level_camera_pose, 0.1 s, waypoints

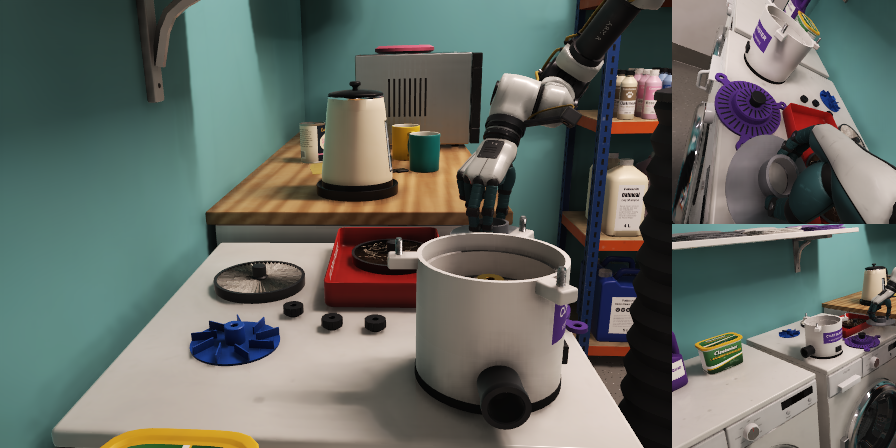R 248 280 922, 1 100 0, -63 0 -78, 47, tips 15 16 124, 24 78 125, 6 78 125, -10 43 56, -22 42 51. Base. Camera 354, -1 28 96, 100 3 0
R562570481501600500437500422047t500500500i500500500m500500500r500500500l500500500 B500500500

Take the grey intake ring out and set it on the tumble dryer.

R561576483500600500438500421032t501521496i499489498m500490497r500499501l501499501
